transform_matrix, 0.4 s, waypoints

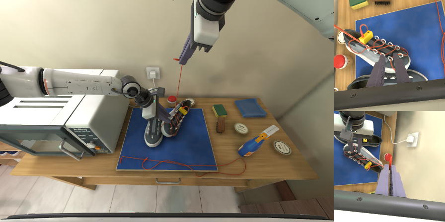R 554 -56 421, 47 20 -86, 88 -6 46, 5. L 506 -5 147, 15 -50 -85, -99 -4 -15, 22. Base. Head 0 49. Camera 148 0 608, 66 0 -75, 0 -100 0
right matrix: -0.047 0.884 0.465 0.554 0.977 -0.055 0.204 -0.056 0.206 0.464 -0.861 0.421; gripper: 0.005
left matrix: -0.043 -0.988 0.149 0.506 -0.865 -0.038 -0.501 -0.005 0.500 -0.151 -0.853 0.147; gripper: 0.022
base: 0.000 0.000 0.000
head: 0.002 0.850

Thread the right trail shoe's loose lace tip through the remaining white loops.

right matrix: -0.045 0.887 0.460 0.538 0.977 -0.057 0.206 -0.078 0.209 0.458 -0.864 0.425; gripper: 0.000
left matrix: -0.043 -0.988 0.149 0.506 -0.865 -0.038 -0.500 -0.005 0.500 -0.150 -0.853 0.154
head: 0.000 0.849
